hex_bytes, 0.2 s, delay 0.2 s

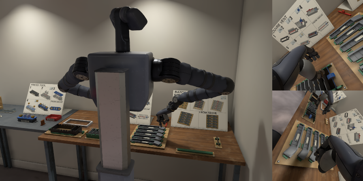R 163 589 1305, 0 100 0, -85 -1 52, 0, tips 21 44 80, 17 48 124, 6 44 74, -10 40 67, -22 39 60. L -129 581 1384, 0 100 0, -29 0 -96, 44, tips 15 -18 124, 21 -76 125, 4 -76 125, -13 -77 122, -28 -79 109. Base. Camera 705, 0 25 97, 100 2 0

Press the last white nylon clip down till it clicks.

74D78B7D17F8801883FFF8008008008008008008008008008008008008008008008008008008008008008A2800800800800800800800800800800800800800800800800800800
